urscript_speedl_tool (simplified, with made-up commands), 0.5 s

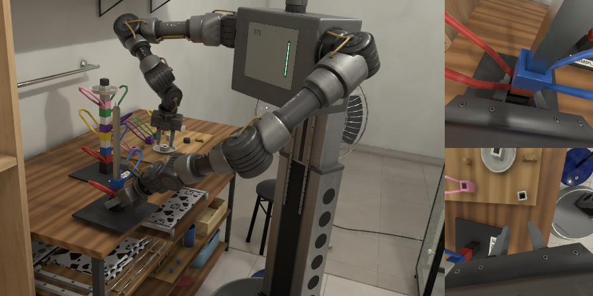R -174 579 1569, -7 97 22, 100 8 -3, 37. L -286 657 1216, -72 61 34, 42 -1 91, 34. Base. Camera 703, 3 35 94, 100 -8 0

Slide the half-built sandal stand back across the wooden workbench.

right: speedl(in_tool([0.000, 0.000, 0.000, 0.00, 0.00, 0.00]), a=5)
right: rq_move(169)
left: speedl(in_tool([0.017, -0.036, 0.024, 0.00, 0.00, 0.00]), a=5)
left: rq_move(199)
set_base([0.000, 0.000, 0.000])
